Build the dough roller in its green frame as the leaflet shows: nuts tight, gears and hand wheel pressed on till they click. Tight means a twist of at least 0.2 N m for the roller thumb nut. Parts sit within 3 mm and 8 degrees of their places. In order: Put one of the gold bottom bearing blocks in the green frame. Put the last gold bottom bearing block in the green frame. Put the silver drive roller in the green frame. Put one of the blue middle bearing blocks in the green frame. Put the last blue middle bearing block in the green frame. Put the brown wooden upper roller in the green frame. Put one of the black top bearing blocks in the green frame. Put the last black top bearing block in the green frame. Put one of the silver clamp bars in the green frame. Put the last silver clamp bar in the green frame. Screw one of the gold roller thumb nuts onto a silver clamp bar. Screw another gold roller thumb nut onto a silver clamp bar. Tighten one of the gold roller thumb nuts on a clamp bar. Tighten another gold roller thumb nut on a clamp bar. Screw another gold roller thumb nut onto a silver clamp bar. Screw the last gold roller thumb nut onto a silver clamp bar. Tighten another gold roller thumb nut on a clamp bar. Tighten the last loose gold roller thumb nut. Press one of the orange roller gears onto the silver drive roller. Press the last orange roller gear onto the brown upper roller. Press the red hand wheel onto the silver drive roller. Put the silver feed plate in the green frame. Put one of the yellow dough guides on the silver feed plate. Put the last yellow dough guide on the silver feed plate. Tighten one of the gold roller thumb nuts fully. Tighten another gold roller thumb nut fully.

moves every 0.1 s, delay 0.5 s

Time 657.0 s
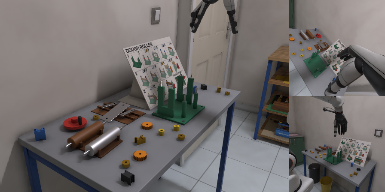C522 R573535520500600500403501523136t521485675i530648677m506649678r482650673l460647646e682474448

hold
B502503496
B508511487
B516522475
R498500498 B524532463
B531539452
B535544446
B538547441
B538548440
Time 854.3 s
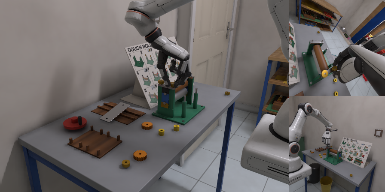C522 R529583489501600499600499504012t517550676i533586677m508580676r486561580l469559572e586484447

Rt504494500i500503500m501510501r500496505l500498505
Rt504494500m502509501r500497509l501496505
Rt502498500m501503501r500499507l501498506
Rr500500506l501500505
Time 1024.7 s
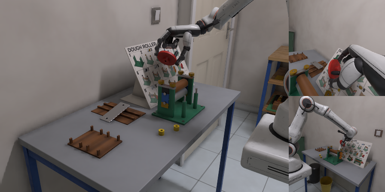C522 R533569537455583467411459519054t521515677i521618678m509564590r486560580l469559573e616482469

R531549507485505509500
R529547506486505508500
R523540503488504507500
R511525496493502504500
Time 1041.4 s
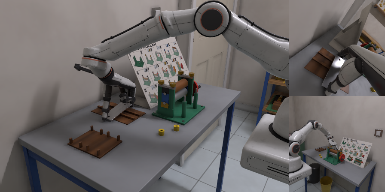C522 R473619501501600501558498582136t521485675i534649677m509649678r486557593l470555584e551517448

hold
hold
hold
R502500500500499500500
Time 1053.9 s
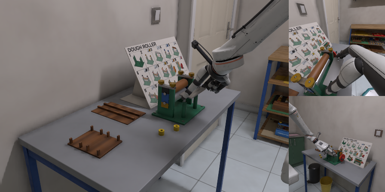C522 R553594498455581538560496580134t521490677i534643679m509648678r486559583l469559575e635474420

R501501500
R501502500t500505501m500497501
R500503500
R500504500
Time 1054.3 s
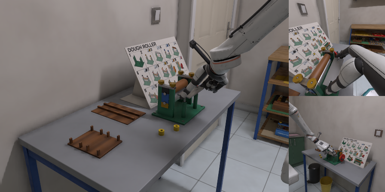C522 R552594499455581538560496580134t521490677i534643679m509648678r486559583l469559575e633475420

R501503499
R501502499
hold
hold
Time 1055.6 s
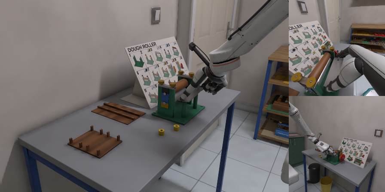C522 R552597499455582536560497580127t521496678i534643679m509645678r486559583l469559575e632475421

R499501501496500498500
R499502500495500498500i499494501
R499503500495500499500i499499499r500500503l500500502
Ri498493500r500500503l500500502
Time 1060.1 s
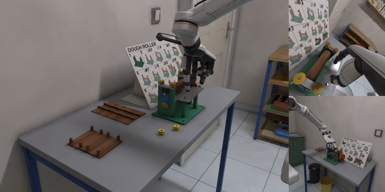C522 R551590501501600500558499581071t521528677i533600678m509641678r486557594l470556584e619480430

R501501500m500488500
Rm500488500
Rm500488500
R501500500t500501499m500497499
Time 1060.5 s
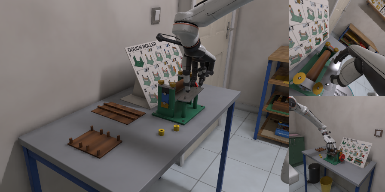C522 R551590501501600500558499581062t521531677i533601678m509626678r486557594l469555585e619480430

Rt501514497i500494499m500496498r500501497l501500497
R501501500t499500500i500500501m500497500r500500499l501500500
Rt500497501
R502501500i500503501m500497501r500500501l500500501
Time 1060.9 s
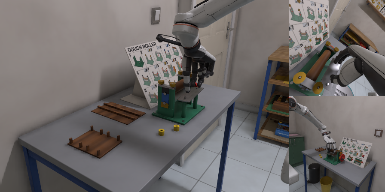C522 R551591501501600500558499581053t521531677i533601678m509610678r486557594l469555585e619480430

Rm500497500
Rt500499500
hold
hold
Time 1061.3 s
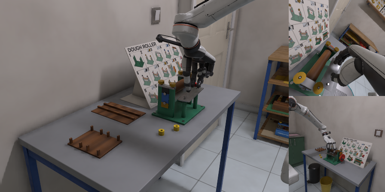C522 R551591501501600500558499581044t521537676i533599678m509604677r486557593l470555584e618480430

hold
R501502500
R501505501
R501505501
R501503500
R501503499501500500500
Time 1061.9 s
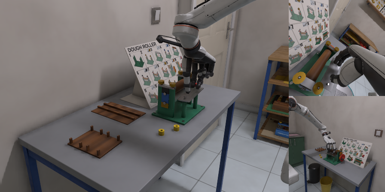C522 R552592501501600500558499581048t521532677i533601678m509601678r486557593l470555584e618480430

R501503500
R501502500
R501501500
R501501500
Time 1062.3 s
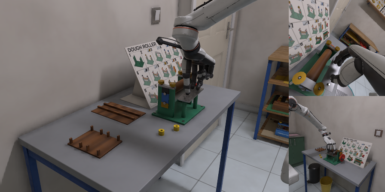C522 R552594501501600500558499581048t521532677i533601678m509601678r486557593l470555584e618480430

hold
hold
hold
hold
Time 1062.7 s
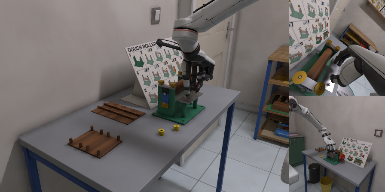C522 R552595501501600501558499581048t521532677i533601678m509601678r486557593l470555584e617481430

hold
R501499499
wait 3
R501491500
R500484498
R494481490
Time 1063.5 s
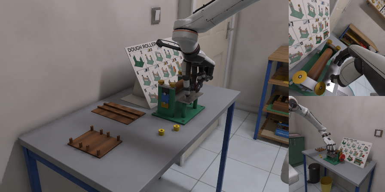C522 R551595501501600501558499581048t521532677i533601678m509601678r486557593l470555584e617481430

R488484482
R486489481
R490496485
R494500492499500500500
hold
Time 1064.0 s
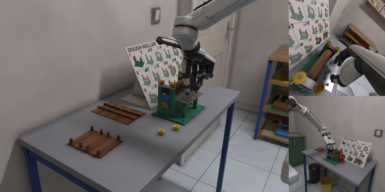C522 R551591501501600501558499581048t521532677i533601678m509601678r486557593l470555584e618480429

hold
hold
hold
Rt500495501i500507501m500494497
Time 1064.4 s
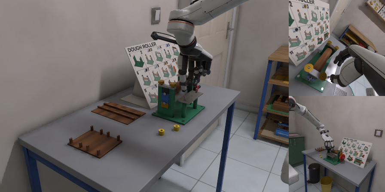C522 R546587493501600502558498581048t521532677i533601678m509601678r486557593l470555584e617480427

Rt499481503i496522503m498476482
Rt500469502i492536501m499464456
Rt501461498i492533498m500469444
Rt501471496i492523495m502487457
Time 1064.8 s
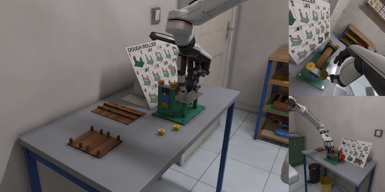C522 R545587493501600501558499581048t521532677i533601678m509601678r486557593l470555584e617480428

Rm501498474
hold
Rm500500494
Rm500500498
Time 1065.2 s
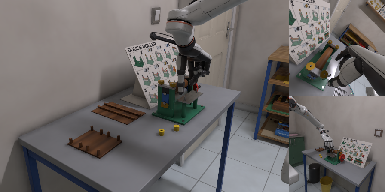C522 R545587493501600501558499581079t521500679i526638680m508564632r486557593l470555584e617480428

hold
hold
hold
hold
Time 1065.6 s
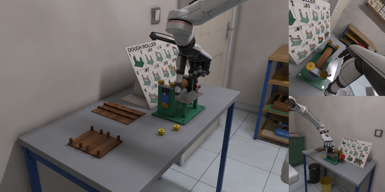C522 R545587493501600501558499581099t522484675i521648676m509562606r486557593l470555584e617480428

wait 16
R501499499t500505501i500497501
R498499495t500511502i500488502
R495499489t500515501i500483501
R492500484500499500500t499513500i500487500
R491501481501498500500t499510500i500490500
R490501480t500511500i500488500
R490500479501499499500t500513500i500487500
R490501479t500511500i500488500
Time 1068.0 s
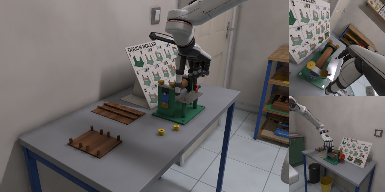C522 R544587491501600501558499581082t522495677i522635678m509562606r486557593l470555584e616480427

R492502479501499499500t500510500i500488500
R493503481t500509500i500488500
R494503483501499500500t500509500i500488500
R494503484501499500500t500509500i500488500
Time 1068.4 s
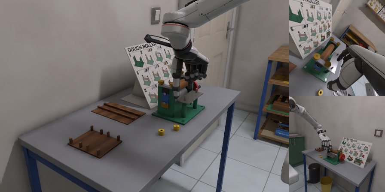C522 R539588483502600503556497583059t522510677i522620678m509562606r486557593l470555584e614481425

R495503485t500510500i500488500
R495504487500500500500t500511500i500495500
R495505490t500511500i500495500
R495506492499499500500t500503499i500495499
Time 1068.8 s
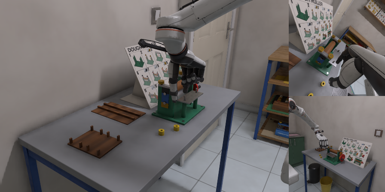C522 R535589474503600505555494583039t521523677i522605678m509562605r486557593l470555584e611482422

R496506492t501511497i502484496m500500497r500500497l500501497
R496506493t500503500i499500500m500501500r500500501l501500500
R496505493t500508499i500495499m500500499r500500499l500500499
R497504493500499501500t499496501i498508502m500500502r500500502l500499502
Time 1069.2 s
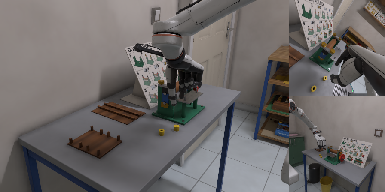C522 R533591469504600506555493583021t521536677i522595678m509561605r486557593l470555584e608483421

R497504493t499498501l500500501
R497504494499499500500i499505501
R497505496
R497505496499499501500
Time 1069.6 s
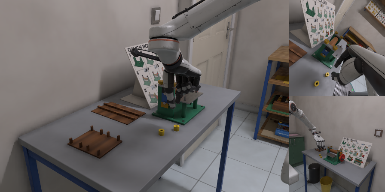C522 R530594465504600505554493584011t522542676i522588677m509562604r486557593l470556584e605485420

R497505496
R497505496499500501500i500501500m499500500
R497506497499500501500
R497506497499499501500
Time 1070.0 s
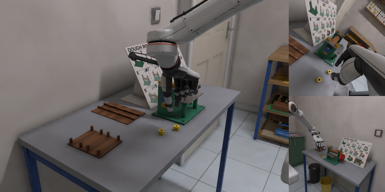C522 R528597463504600505553494584015t521540677i522592678m509562606r486557594l470556585e603486419

R497506496499499501500i500501500
R497506496499499501500
R497507496498499501500i500501500
R497506497i500501500m499500500
